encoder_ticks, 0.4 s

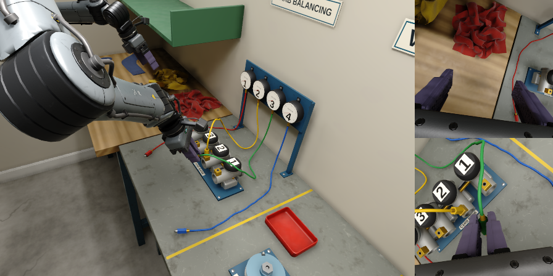R joints 6 60 -61 110 -6 -53 -63, 356 -314 970, 45 -10 -89, -56 -81 -19, 14. L joints -14 24 -18 122 -34 -70 -107, 384 164 1069, 44 -11 -89, 12 -98 18, 94. Torso joints 786. Base. Camera 92 -834 1506, 39 67 -63, 88 -47 4
2121,2735,1354,3297,1975,1446,1326,14,1892,2322,1844,3433,1666,1252,825,94,786,0,0,2048

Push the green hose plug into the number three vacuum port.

2158,2722,1156,3364,2531,1433,866,0,1892,2322,1845,3434,1666,1251,825,94,786,0,0,2048
